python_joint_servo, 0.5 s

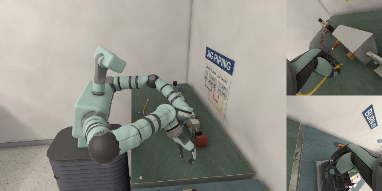R joints 131 99 -109 126 -140 103 -114, 491 -365 214, -1 0 -100, 71 -70 0, 25, tips 13 20 105, 17 58 105, 3 58 105. L joints 115 18 -109 61 -121 121 -68, 582 60 57, 0 0 -100, 4 -100 0, 10, tips 13 -27 104, 18 -49 105, 3 -50 105. Torso joints 143. Base. Camera 316 -907 781, 2 90 -44, 100 -5 -5
right.servo_j([2.293, 1.723, -1.897, 2.208, -2.450, 1.793, -1.998])
right.gripper.move(0.025)
right.move_thumb(0.013, 0.020, 0.105)
right.move_index(0.017, 0.058, 0.105)
right.move_middle(0.003, 0.058, 0.105)
left.servo_j([2.006, 0.317, -1.899, 1.064, -2.117, 2.103, -1.189])
left.gripper.move(0.010)
left.move_thumb(0.013, -0.027, 0.104)
left.move_index(0.018, -0.049, 0.105)
left.move_middle(0.003, -0.050, 0.105)
torso.move(0.143)
base.move(0.000, 0.000, 0.000)

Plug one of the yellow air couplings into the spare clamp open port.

right.gripper.move(0.024)
right.move_thumb(0.012, 0.021, 0.104)
right.move_index(0.018, 0.058, 0.105)
right.move_middle(0.004, 0.058, 0.106)
left.servo_j([1.993, 0.282, -1.916, 0.967, -2.111, 2.101, -1.246])
left.gripper.move(0.000)
left.move_thumb(0.016, -0.041, 0.099)
left.move_index(0.017, -0.041, 0.102)
left.move_middle(0.003, -0.046, 0.103)
